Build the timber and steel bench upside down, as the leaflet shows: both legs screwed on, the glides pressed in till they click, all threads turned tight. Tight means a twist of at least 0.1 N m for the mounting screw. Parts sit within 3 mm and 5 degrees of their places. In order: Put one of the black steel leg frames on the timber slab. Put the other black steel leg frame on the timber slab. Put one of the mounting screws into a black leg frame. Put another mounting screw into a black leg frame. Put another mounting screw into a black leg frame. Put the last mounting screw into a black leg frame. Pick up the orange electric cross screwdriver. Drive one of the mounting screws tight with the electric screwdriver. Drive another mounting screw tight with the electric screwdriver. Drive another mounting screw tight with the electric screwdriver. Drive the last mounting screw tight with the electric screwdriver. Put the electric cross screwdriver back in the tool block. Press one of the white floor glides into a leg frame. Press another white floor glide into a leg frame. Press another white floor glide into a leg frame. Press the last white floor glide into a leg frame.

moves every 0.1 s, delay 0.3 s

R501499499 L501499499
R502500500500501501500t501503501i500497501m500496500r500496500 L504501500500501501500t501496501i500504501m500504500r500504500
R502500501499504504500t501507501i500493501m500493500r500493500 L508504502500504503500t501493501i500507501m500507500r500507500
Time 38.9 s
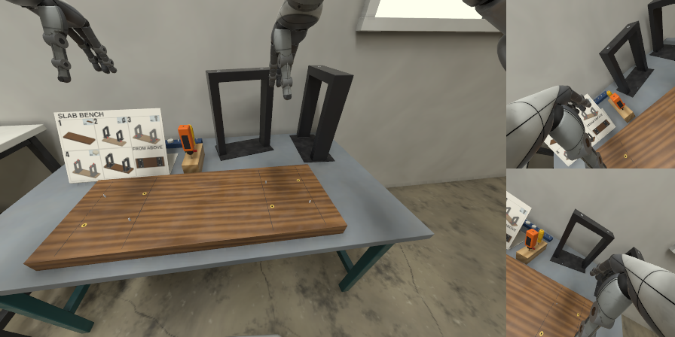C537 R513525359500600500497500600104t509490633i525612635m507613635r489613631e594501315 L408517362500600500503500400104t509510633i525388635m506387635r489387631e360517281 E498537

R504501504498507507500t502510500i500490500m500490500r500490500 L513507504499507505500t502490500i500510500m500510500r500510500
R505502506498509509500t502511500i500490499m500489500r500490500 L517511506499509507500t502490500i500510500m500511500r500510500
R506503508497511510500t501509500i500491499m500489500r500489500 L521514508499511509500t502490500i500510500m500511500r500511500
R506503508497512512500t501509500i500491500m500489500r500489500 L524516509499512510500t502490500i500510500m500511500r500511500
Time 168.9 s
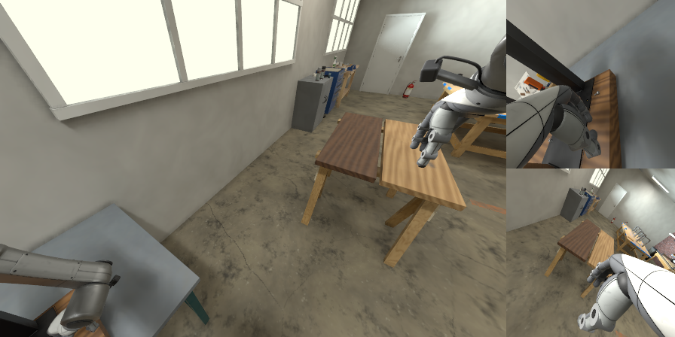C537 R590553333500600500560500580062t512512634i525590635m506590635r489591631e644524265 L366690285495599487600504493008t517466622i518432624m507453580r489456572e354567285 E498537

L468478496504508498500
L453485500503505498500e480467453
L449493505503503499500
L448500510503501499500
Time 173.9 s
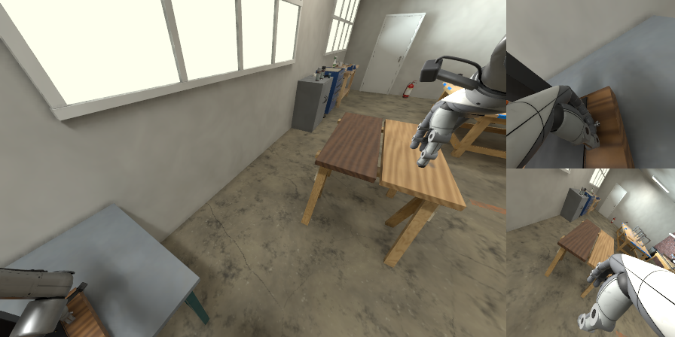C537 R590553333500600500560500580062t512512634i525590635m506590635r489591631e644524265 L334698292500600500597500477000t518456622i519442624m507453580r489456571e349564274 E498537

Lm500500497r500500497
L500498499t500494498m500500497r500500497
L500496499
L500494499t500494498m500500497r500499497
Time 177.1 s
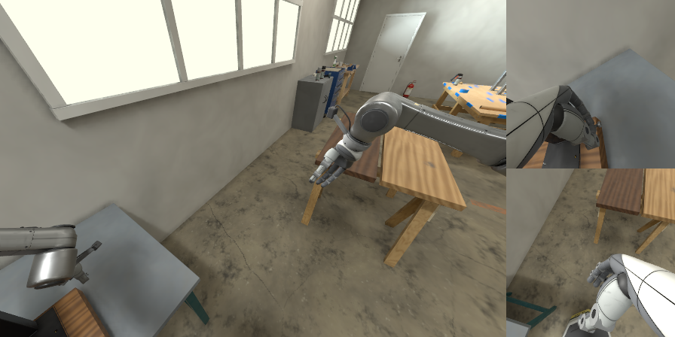C537 R543594357434572478549563560062t512512634i525590635m506590635r489591631e633554301 L349668315500600500595500468000t518456623i519442624m507451568r488453560e349543270 E498537

R469530516495504515500 L510483516501502500500t500493497
R469531515494504515500 L510484515500502500500t500493497
R472527513495504513500 L510484514500502500500t500493497
R477523511496504511500 L508487511500502500500t500493497
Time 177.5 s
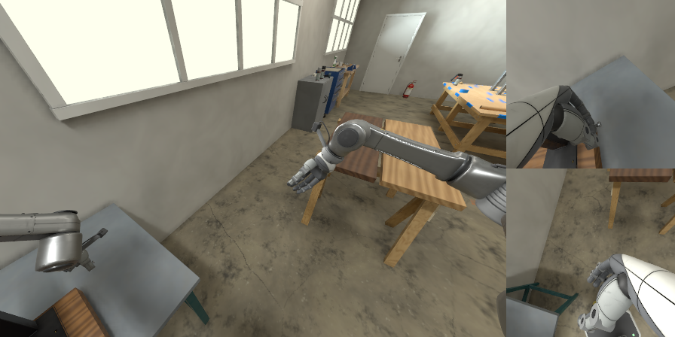C537 R529606364419554476536578552062t512512634i525590635m506590635r489591631e627568307 L353661322500600500594500465000t518456623i519442624m507451568r488453560e349539271 E498537

R484516508498503508500 L506490507t500493497
R490510505499502506500 L504493505t500493497
R495505502 L503496502t500493497
Lt500493497
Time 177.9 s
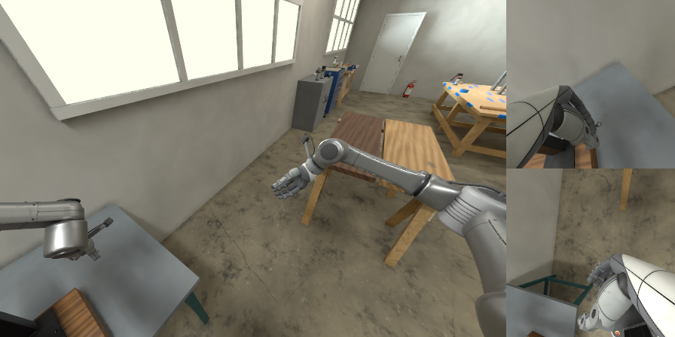C537 R518616369411538476525586544062t512512634i525590635m506590635r489591631e621581310 L356655327500600500593500462000t519456623i519442624m507451568r488453560e350537271 E498537

Lt500493497
Lt499493497
Lt499493497
Lt499493497i501507497
R502499499 Lt499493497
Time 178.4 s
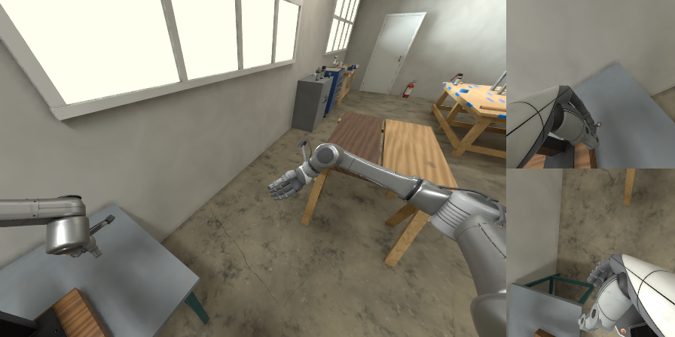C537 R517617370410536477523587544062t512512634i525590635m506590635r489591631e620583310 L357655328500600500593500463000t519456623i519442624m507451568r488453560e350537272 E498537

Lt499493497
Lt499493497
Lt499493497
Lt499493497
Lt499493497
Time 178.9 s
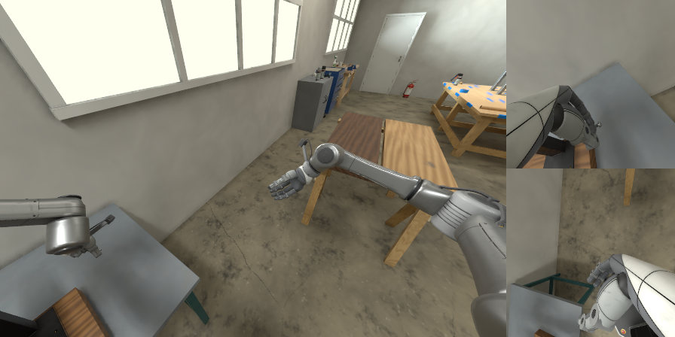C537 R517617370410536477523587544062t512512634i525590635m506590635r489591631e620583310 L357655328500600500593500463000t519456623i519442625m507452568r488453560e350537272 E498537

L501499500t499493497
L503499501500501500500t499493497 B500500501
L504499502t499493497 B500501503
L506498503500501500500t499493497 B501502505
L507499504501501500500t499493497 B501502506
L509499505500502500500t499493497 B501503507
L511499506500502500500t499494497 B501503508
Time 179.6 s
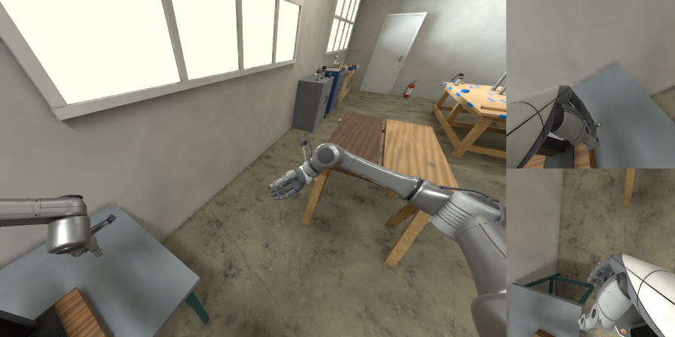C537 R517617370410536477523587544062t512512634i525590635m506590635r489591631e619583311 L358655329500600500592500462000t519456623i519442625m507452568r488453560e350537273 E498537

L512499507500502500500t499494497 B501503510
L513499508500502500500t499493497 B501504512
L515499510500503500500t499493497 B502505513
L517499511500503500500t499493497 B502505514
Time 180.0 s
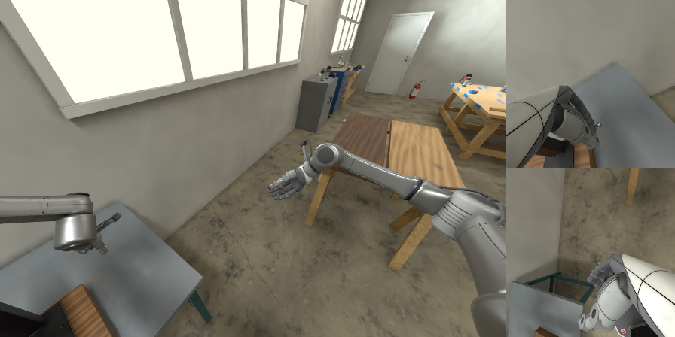C537 R517617370410536477523587544062t512512634i525590635m506590635r489591631e619583311 L362655332501600500591500459000t519456623i519443625m507452568r488453560e351538276 E498537

L518499512500503500500t499493497e509501519 B502505515
L520499512501503500500t499493497 B502506516
R501498499 L522498512501503500500t499493497 B502507518
L523499512500504500500t499493497 B502507519
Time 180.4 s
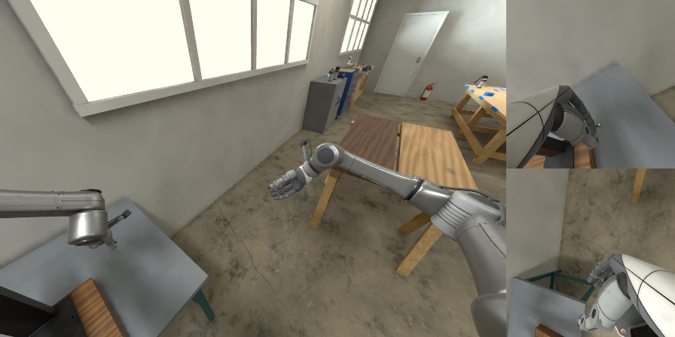C537 R517617370410536477523587544062t512512634i525590635m506590635r489591631e619583311 L368655336500600500590500456000t519456623i519443624m507452567r488453560e354539281 E498537

L524499513500504500500t499493497 B503507520
L525499514500504500500t499493497 B503507520
L527499515500504500500t499493497 B503507521
L528499514500505500500t499493497 B503508522
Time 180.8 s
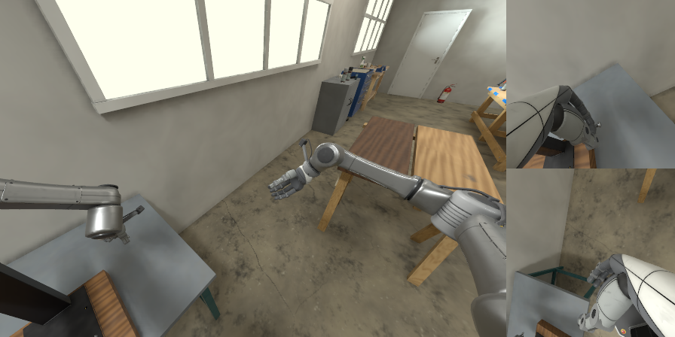C537 R517617370410536477523587544062t512512634i525590635m506590635r489591631e619583311 L378655342500600500587500451000t519456623i519443624m507452567r488453560e357540289 E498537

L529499513500505500500t499493497 B503508523
L530499513500505499500t499493497e519503524 B503508524
L531499513500505499500t499493497e520503524 B503509524
L532499513501505500500t499493497 B503509524
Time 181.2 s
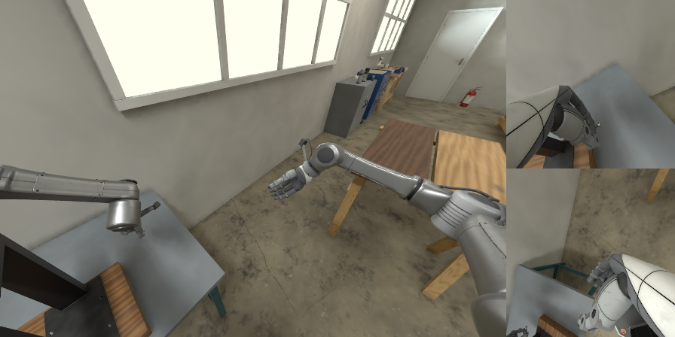C537 R517617370410536477523587544062t512512634i525590635m506590635r489591631e618583311 L389654348500600500584500445000t519456623i519443624m507452567r488453560e362542297 E498537

L532499513501505500500t499493497 B503509524
L532499512500505500500t499493497 B503509525
L533499511500505500500t499493497 B503509525
L533499511500505500500t499493497i502507496 B503509525
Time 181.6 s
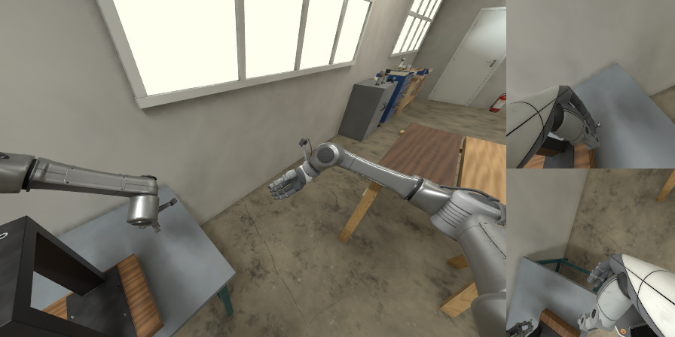C537 R517617370410536477523587544062t512512634i525590635m506590635r489591631e618583311 L402655354501600501580500439000t519456623i519443624m507452567r488453560e370543306 E498537

L533499511500505500500t499493497 B503509525
L533499510500505500500t499493497 B503509525
L533499509501505500500t499494497 B503508525
L533499508501505500500t498494497 B503508525
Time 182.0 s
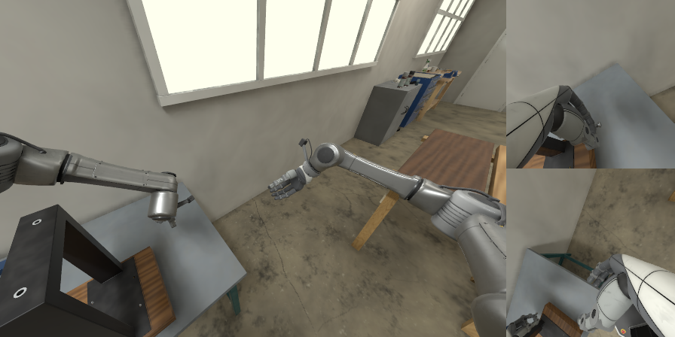C537 R517617370410536477523587544062t512512634i525590635m506590635r489591631e618583311 L416654360500600500575500434000t519456623i520443624m507452567r488453560e379545314 E498537

L533499507500505499500t499494497 B503509524
L532499506500505499500t499493498 B503509523
L531500506500504500500t499493498 B503508523
L530500505500504500500t499493498e526503514 B503508523
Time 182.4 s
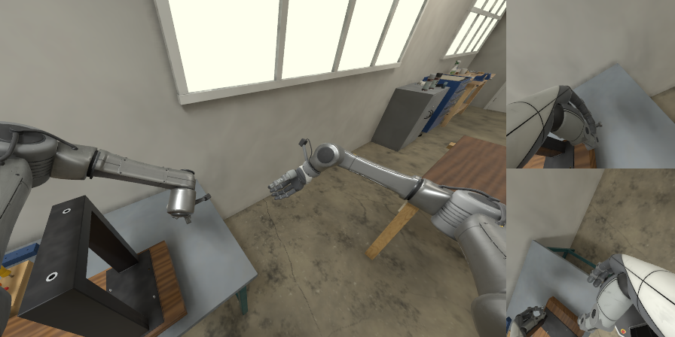C537 R517617370410536477523587544062t512512634i525590635m506590635r489591631e618583311 L431654364500600500570500428000t519456622i521443624m507452567r488453560e387547321 E498537

L530499505500505500500t499494497e524501512 B503508522
L529498504501505500500t499494497e521505510 B503507521
L528499503501504500500t499493497e520507509 B502507520
L526499503500503499500t499493497e519506508 B502507519
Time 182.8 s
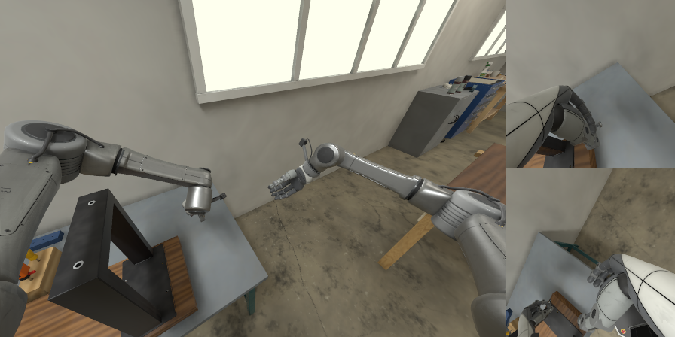C537 R517617370410536477523587544062t512512634i525590635m506590635r489591631e618583311 L444655367500600500565500424000t518456623i521443624m507452567r488453560e398548326 E498537

L524499502500503499500t499493497 B502507518
L523499501500504500500t499493497 B503506517
L522499501500504500500t499493497 B502505516
L520499501500503500500t499493497 B502505515
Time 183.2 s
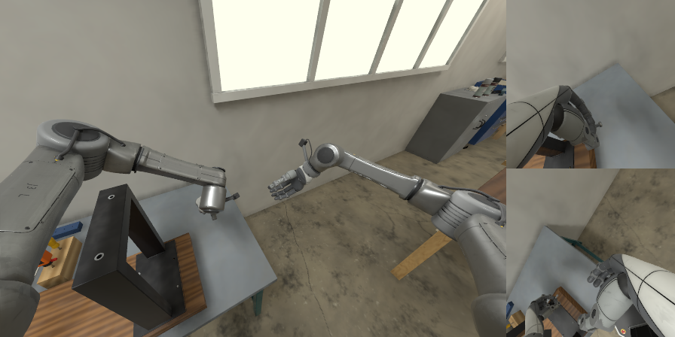C537 R517617370410536477523587544062t512512634i525590635m506590635r489591631e619583311 L456655369501600500561500420000t519456622i521443624m507452567r488453560e406550329 E498537

L518499500501502500500t499493497 B502505513
L516499500501502499500t499493497 B502504512
L514499500500502499500t499493497 B501504511
L512499499500502500500t499493497 B501504509
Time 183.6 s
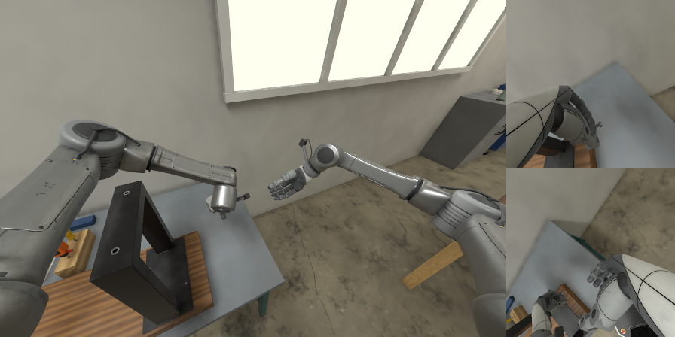C537 R517617370410536477523587544062t512512634i525590635m506590635r489591631e619583310 L465655369500600500557500418000t519456622i521443624m507452567r488453560e413551332 E498537

L510499499500502500500t499493497 B501503507
L508499500t499493497 B501502507
L507499500500501500500t499493497 B501501505
L504499499t500493497 B500501503
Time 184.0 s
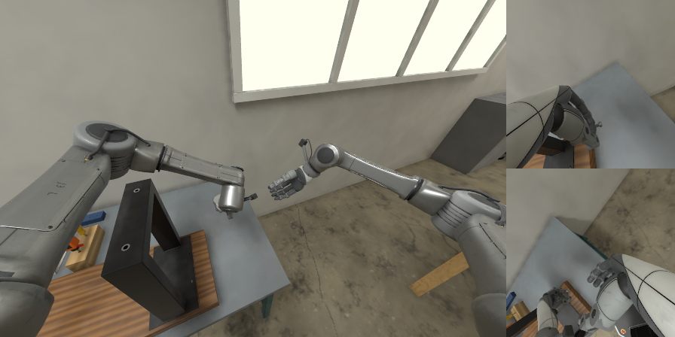C537 R517617370410536477523587544062t512512634i525590635m506590635r489591631e619583310 L471655370501600500554500416000t519456622i521443624m507452567r488453560e417552333 E498537

L502499499t500493497 B500501502
Lt500493497
Lt500493497
Lt500493497
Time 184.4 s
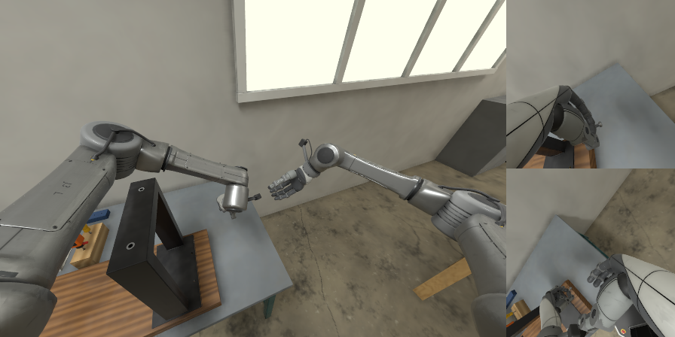C537 R517617370409536477523587544062t512512634i525590635m506590635r489591631e619583310 L474655370500600500553500415000t519456622i521443624m507452567r488453560e419552333 E498537

Lt500493497i500506496
Lt500493497
Lt500493498
Lt500494498
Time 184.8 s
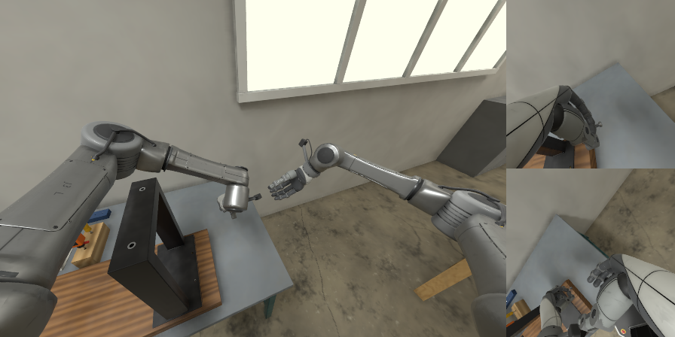C537 R517617370409536477523587544062t512512634i525590635m506590635r489591631e619583310 L474655370501600500553500415000t519456622i520443624m507452567r488453560e419552333 E498537

Lt500494498
Lt500494498
Lt500494498
Rt500499500 Lt500494497
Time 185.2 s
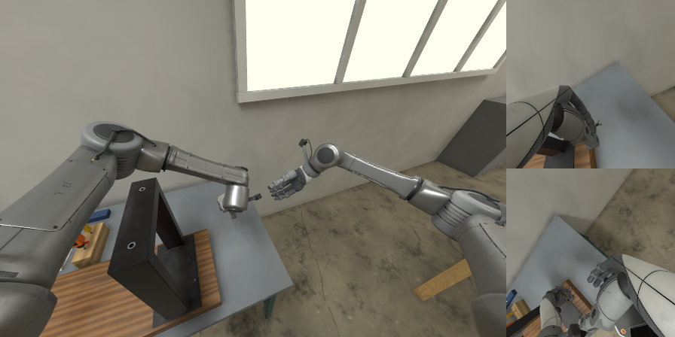C537 R517617370409536477523587544062t512512634i525590635m506590635r489591631e619583310 L474655370501600500553500415000t519456623i519442624m507452567r488453560e419552334 E498537

Rt499496501i500505502m500503501r500496499 Lt500493497
Rt498488501i501513502m500509501r499480492 Lt500493497
Rt497482500i501515501m500517501r499457470 Lt500493498
Rt497483498i500512498m500518499r500460452 Lt500493498
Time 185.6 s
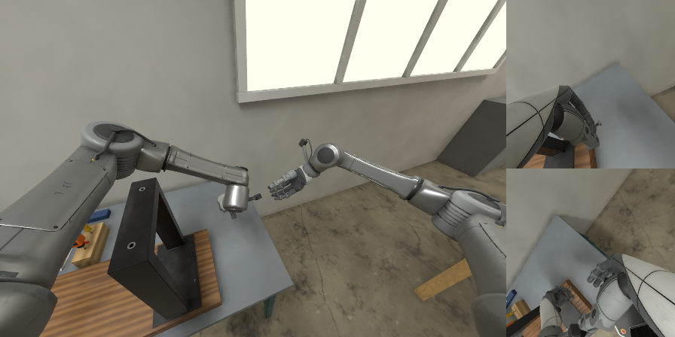C537 R517617370409536477523587544062t512512634i525591635m506590635r489590631e619583310 L474655370501600500553500415000t519456623i519442624m507452567r488453560e419552333 E498537

Ri500509498m500513499r500477452 Lt500493497
Rr501495471 Lt500494497
Lt500494497
Rr501500497 Lt499494497
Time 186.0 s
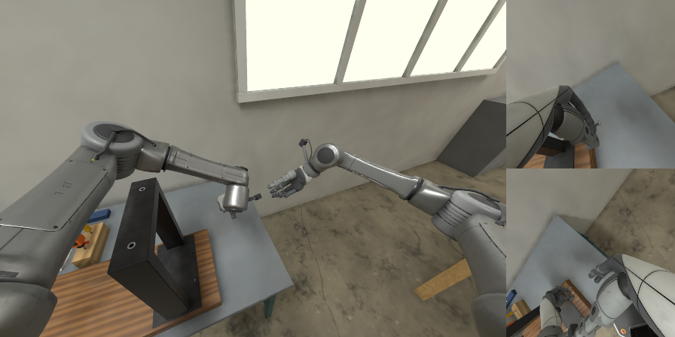C537 R517617370409536477523587544099t509492634i525607636m506609636r488545591e619583310 L474655370501600500553500415000t519456623i519442624m507452567r488453560e419552333 E498537

R497501499t501505501i500496501m500497500 L499500498t499493497
R493505499498500502500t501508501i500493501m500494500 L498502497500502500500t499493497
R488511499496501505500t502511500i500490500m500491500 L497504495501503500500t499493497
R483518500494502507500t502511500i500490500m500490500 L495505495501505500500t499493497i501507497
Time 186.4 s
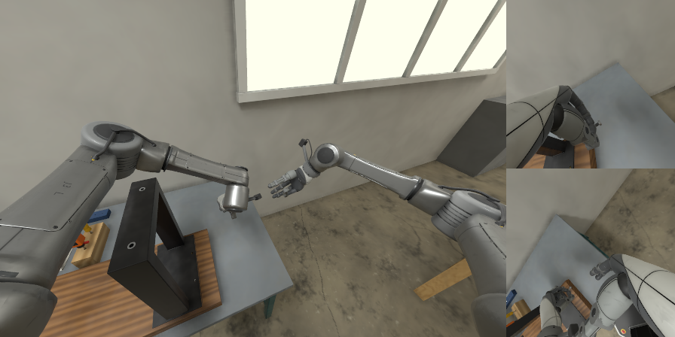C537 R517617370409536477523587544104t509490633i525612635m506612635r489543572e619583310 L474655370501600500553500415000t519456623i519442624m507452567r488453560e419552333 E498537

R479523501493502508500t502510500i500490499m500489500 L494505495501506500500t499493497
R476527502492501509500t502509500i500490500m500489500 L493504496502507500500t499493498
R474529503492502510500t502510500i500490500m500489500 L493502498502508500500t499493497
R473529503491502511500t502511500i500490500m500489500 L493500500501508500500t499493497
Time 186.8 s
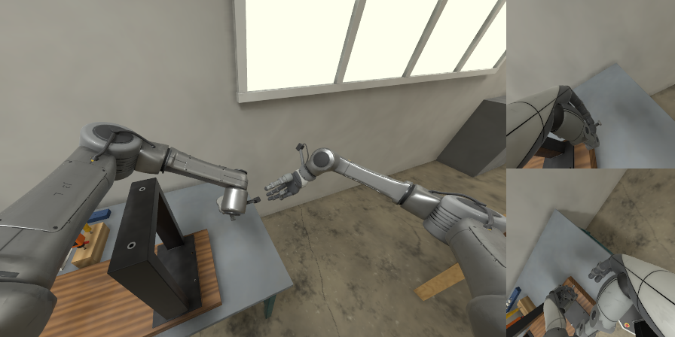C537 R511623370407527476517591537081t511503634i525600636m506601635r489543572e614591311 L473657369500600501548501412000t519456622i519442624m507452567r488453560e417553333 E498537

R473529503491502511500t502511500i500489500m500489500 L492497502501508500500t499493497
R473529504491502510500t502510500i500489500m500489500 L493495503502508500500t499493497
R473529504491503510500t501509500i500489500m500489500 L492492504502508500500t499493497
R472529504491503510500t501508500i500489500m500489500 L492490505502508500500t499493497
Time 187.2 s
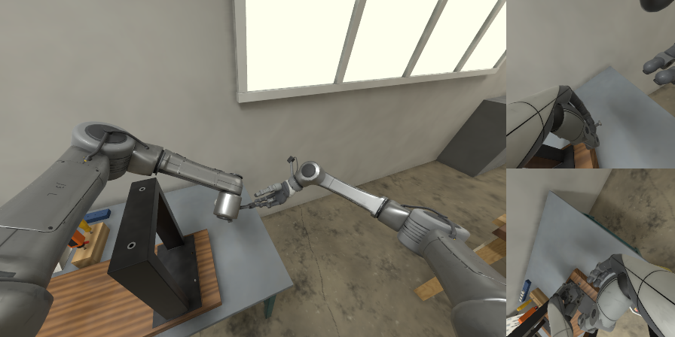C537 R500635372404509475503597524055t513516634i525586635m506587635r489543572e603606311 L470658368500600503538502407000t519456623i519442624m507452567r488453560e413551332 E498537

R473527503491502510500t501509500i500495500m500490500 L493490505501508500500t499493497
R477523502493502509500t501508500i500495500m500495500 L493490503501507500500t499493497
R482519502494502507500t500502500i500496500m500496500 L494491502501506500500t499493497
R487514501495502505500i500499500m501500500 L496493501501504500500t499493497
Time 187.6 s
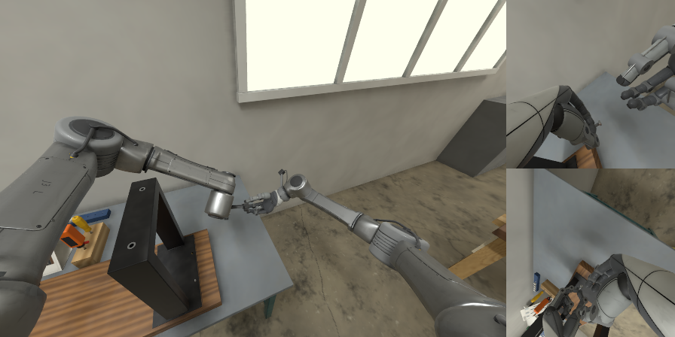C537 R489647374403491477488599511030t515527634i525572636m506573635r489543572e587618310 L467655371501600506526505404000t519456623i519442624m507452567r488453560e409547330 E498537

R491508500497501503500t500504499i500497499m500496499r500500499 L498495500501502500500t499493497
Rt500499500i500499500m500499500 L499497500t499493497
Rt500499500i500499500 Lt499493497
Rt500505499i500497499m500498499r500500499 L500499499t499493497
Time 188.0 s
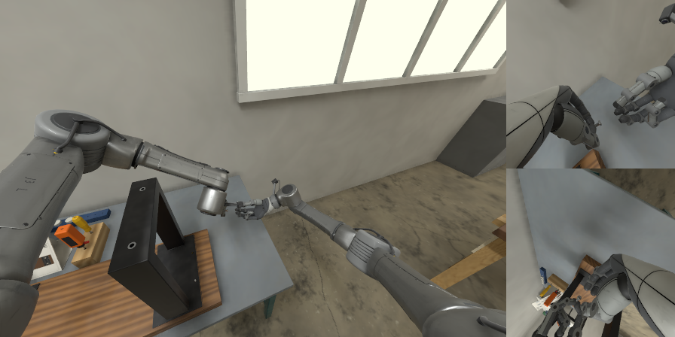C537 R482654376404479480478598503022t515531634i525569636m507569635r489543572e578623309 L465652372501600507519506402000t519456623i519442624m507452567r488453560e406545329 E498537

Rt500499500i501500500m500501500r500500501 Lt499493497
Rt500499500i500501500m500501500r500500501 Lt499493497
Rt500503500i500498500m500499500r500500499 Lt499493497
R499499499t501511497i499494498m500495498r500500497 Lt499493497
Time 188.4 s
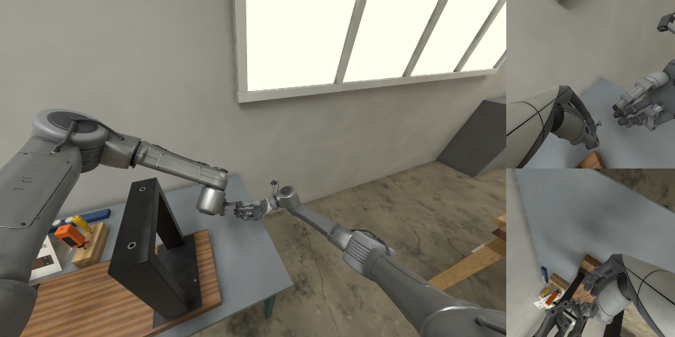C537 R481655376404478481478597502016t516534633i525566635m507566635r489543571e578623309 L465651372501600507518507402000t519456623i519442624m507452567r488453560e406544329 E498537

Rt501514496i499493498m500493497r500500497 Lt499493497
Rt499496501i500503501m500503501r500500502 Lt499493497
Lt499493497
Rt498491503r500500502 Lt499493497
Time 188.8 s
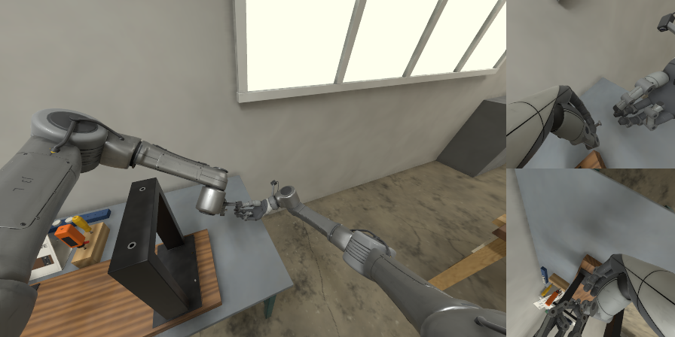C537 R481655376404479481478597502008t517540632i525563634m507564634r489544569e577623309 L465651372501600507519507402000t519456623i519442624m507452567r488453560e406544329 E498537

Lt499493497
R496499499500498502500 Lt499493497
R491498500500495503500 Lt499493497
R484497499501493504500 L499499499t499493497
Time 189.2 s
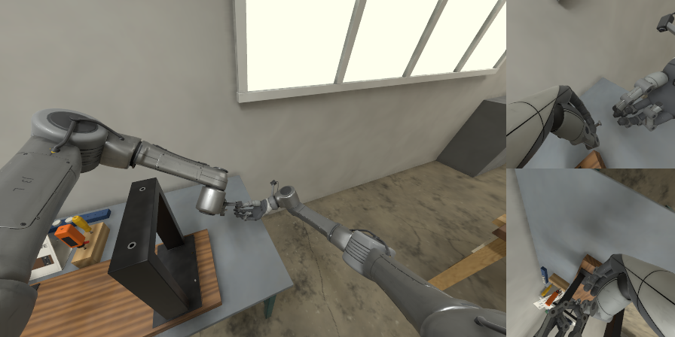C537 R481655376404479481478597502018t516534634i525567635m507568635r489543571e577623309 L465651372501600507519507402000t519456623i519442624m507452567r488453560e406544329 E498537

R480496498501493505500 Lt499493497
R481496496501495504500 Lt499493497
R486496496 Lt499493497
R492496496500499500500 Lt499493497
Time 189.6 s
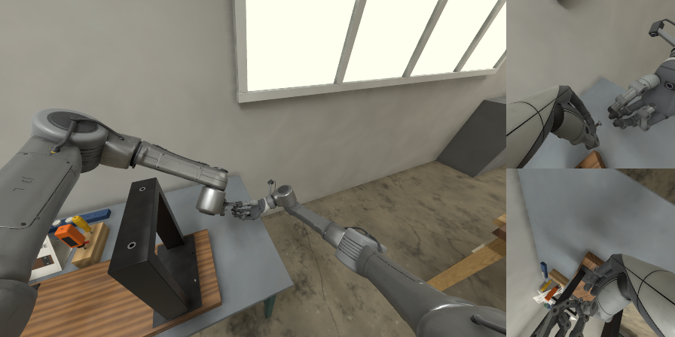C537 R476654376407474473473596501018t516533634i525567635m507568635r489543571e568622313 L465651372501600507519507402000t519456623i519442624m507452567r488453560e406544329 E498537

R495497496 Lt499493497
Lt499493497
Lt499493497
Lt499493497
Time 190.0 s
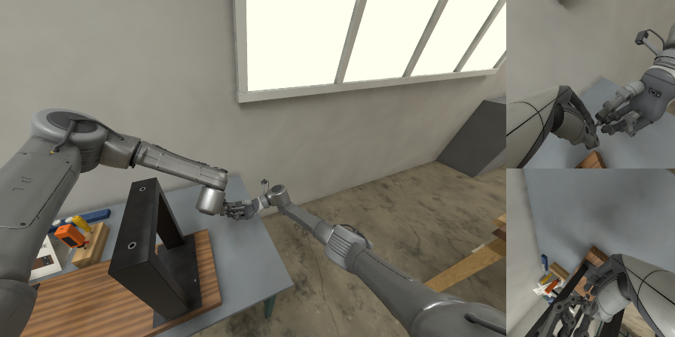C537 R471653375409472470470595500018t516533634i525567635m507568635r489543571e565621314 L465651372501600507519507402000t519456623i519442624m507452567r488453560e406544329 E498537

Lt499493497
Rt500501500i500499500m500499500 Lt499493497
Rt501505500i500495500m500495500 Lt498493497
Lt498493497
Rt501505500i500495500m500495500 Lt498493497
Rt501504500i500494500m500495500 Lt498493497
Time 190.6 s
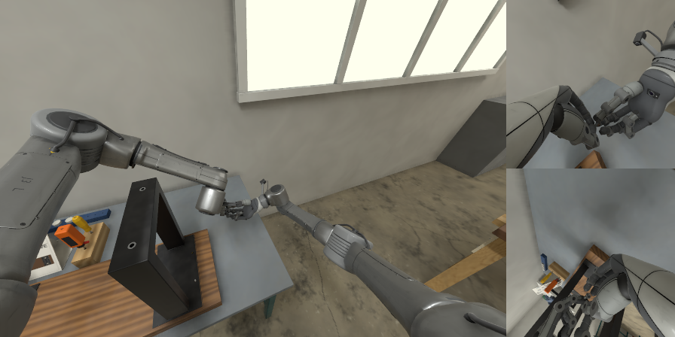C537 R471653374409472470470596500015t516535634i525566636m507567635r489543571e565621313 L465651372501600507519507402000t519456623i519442624m507452567r488453560e406544329 E498537

Rt501504500m500495500 Lt498493497
Rt501504500i500494500m500495500 Lt498493497
Rt500502499i500498499m500499499 Lt498493497
Rt501506498i499496498m500498498r500500498 Lt498493497
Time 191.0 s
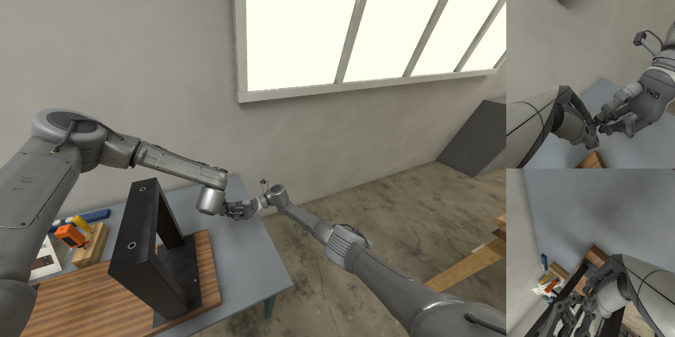C537 R471653374409472470470596500004t517540634i526560636m507560636r489543571e565621313 L465651372501600507519507402000t519456623i519442624m507452567r488453560e406544329 E498537

Rt501507497m500498498r500500497 Lt498493497
Rt501508498i499496499m500496499r500500497 Lt498493497
Rt500507498m500496499r500500497 Lt498493497
Rt500506498r500500497 Lt498493497i502508496
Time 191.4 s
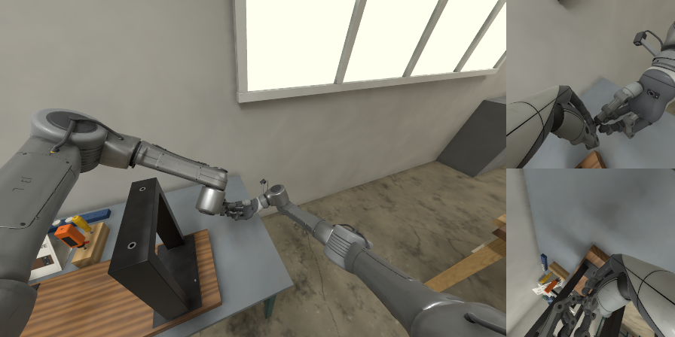C537 R471653374409472470470596500002t517541634i526558635m507560635r489543569e565621313 L465651372501600507518507402000t519456623i519442624m507452567r488453560e406544329 E498537

Rt500506498r500500497 Lt498493497
Rt500506498r500500497 Lt498493497
Lt498494498i500506497
Rt500506498r500501498 Lt499498499i500503499
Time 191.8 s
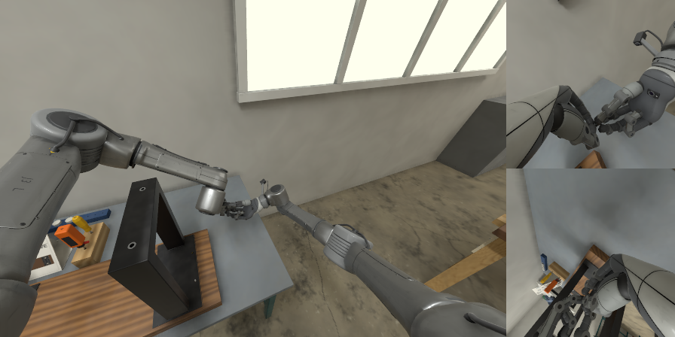C537 R471653374409472470470596500001t517542634i526558636m507559635r489544566e565621313 L465651372501600507519507402000t519456623i520442624m507452567r488453560e406544329 E498537

Lt500501500i500499500
hold
Rt500506498r500501499 Lt500503500i500497500m500501505r500502504
Lt499506500i499494500m500501506r500501506
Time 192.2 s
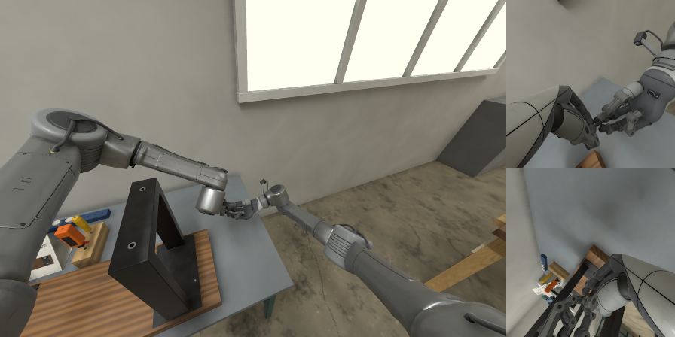C537 R471653374409472470470596500001t517542634i526558636m507559635r489544563e565621313 L465651372501600507519507402000t518456623i520442624m507452567r488453560e406544329 E498537

Lt499507499i499492499m499500506r501501506
Lm499500507r501501506
Li499498500m500500506
Lt500501500m500501504r500501504
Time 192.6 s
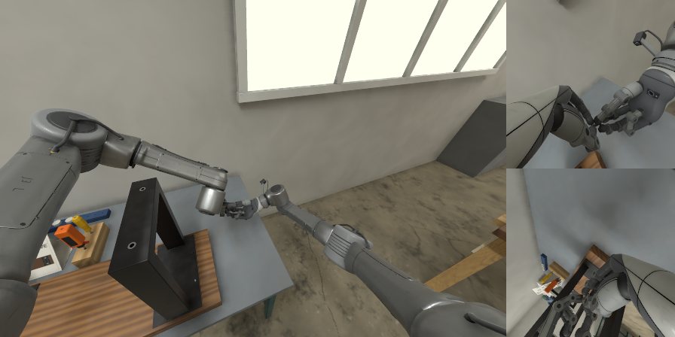C537 R471653374409472470470596500001t517542634i526558636m507559635r489545562e565621313 L465651372501600507518507402001t518462622i519436624m507452573r489455566e406544329 E498537

Lm500500502
hold
Lm500500501
hold
hold
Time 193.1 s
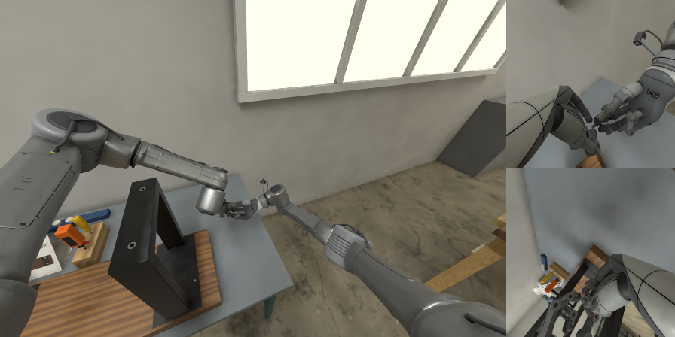C537 R471653374409472470470596500001t517542634i526558636m507559635r489545562e565621313 L465651372501600507519507402004t517464622i518434624m507453580r489456571e406544329 E498537

L497498498
L494497496
L490495495
L487492494
L486485494
L487479493
L490478494
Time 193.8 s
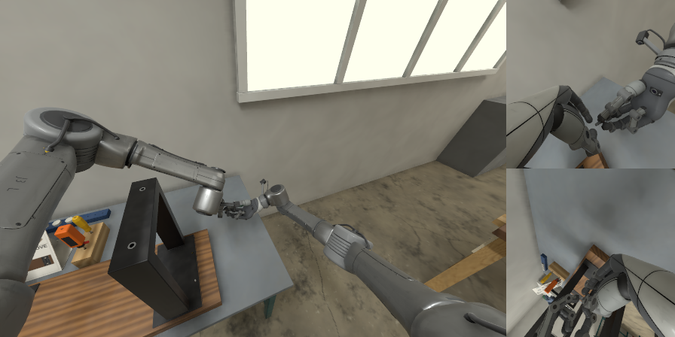C537 R471653374409472470470596500001t517542634i526558636m507559635r489545562e565621313 L462650371501600507518507402004t517464622i518434624m507453580r489456571e402542327 E498537

L494481496
L496485497
L498489498
L499495498
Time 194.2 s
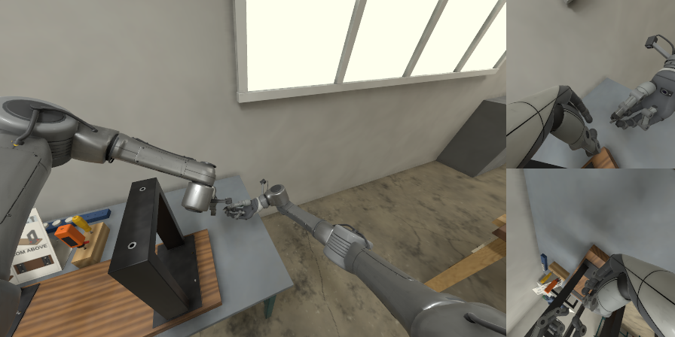C537 R471653374409472470470596500001t517542634i526558636m507559635r489545562e565621314 L457642369501600507518507402004t517464622i518434624m507453580r489456571e397536324 E498537

hold
L500499499
hold
R500499498500501500500
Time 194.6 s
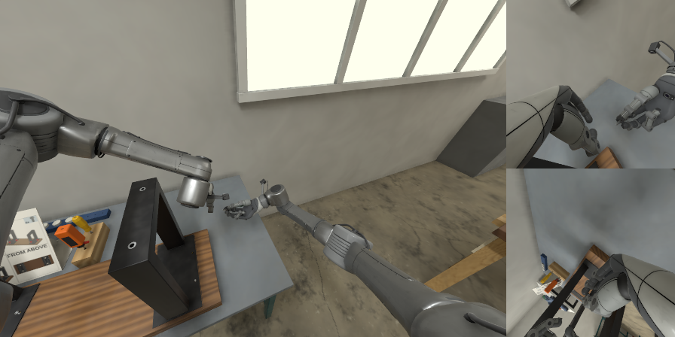C537 R471653374409472470470596500001t517542634i526558636m507559635r489545562e565621313 L456639369501600507518507402004t517464622i518434624m507453580r489456571e395534323 E498537

R500499496498502500500 L500497498
R500499493495504501500 L500495498
R499500489492507501500 L499492497500499500500
R499501485489509501500 L499490496
R499500483487511502500 L499489496500499500500
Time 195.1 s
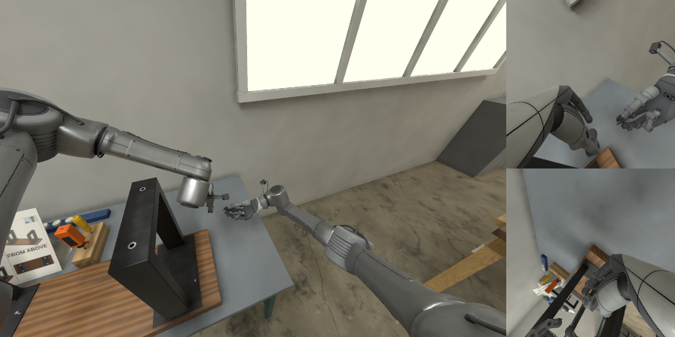C537 R470653374408471472470596499001t517542634i526558636m507559635r489545562e567623312 L455638368501600507519507402004t517464622i518434624m507453580r489456571e395533322 E498537

R499500481486512502500 L498488496500498500500
R498501481486513502500 L497488496499498500500
R498502481486513502500 L497487496499498500500e498490496
R497502481485512503500 L497487495500498500500e501490497
